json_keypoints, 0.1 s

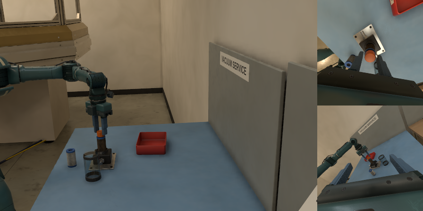R 399 -40 283, 56 83 -8, 74 -54 -40, 110. L 516 344 141, 0 0 -100, 99 -14 0, 39. Base. Camera 1398 -575 596, -52 81 -27, 84 54 -3
{"right": {"points": [332.0, -139.7, 292.4, 350.3, -5.5, 309.2, 447.0, -75.2, 257.3]}, "left": {"points": [516.3, 343.9, 260.5, 545.2, 339.6, 140.4, 486.3, 347.7, 140.7]}, "base": [0.0, 0.0, 0.000]}

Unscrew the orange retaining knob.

{"right": {"points": [331.8, -139.8, 292.9, 350.1, -5.7, 309.8, 446.8, -75.3, 257.9]}, "left": {"points": [516.3, 343.6, 261.5, 539.5, 325.8, 141.4, 492.0, 361.4, 141.7]}}
